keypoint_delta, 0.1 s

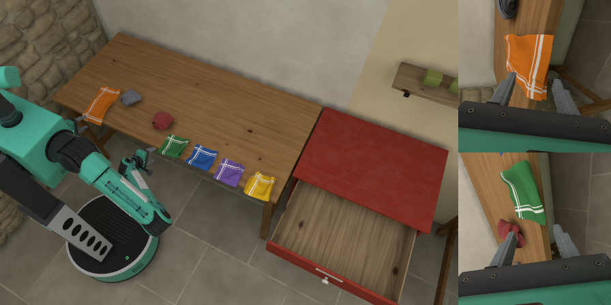R -463 1512 916, 36 62 70, -29 78 -55, 59. L -905 1554 1174, 42 43 80, -19 90 -39, 59. Base. Camera 2385, -3 85 52, 100 4 0

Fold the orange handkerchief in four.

R500500500 L502523502505487510501483501 B500500500
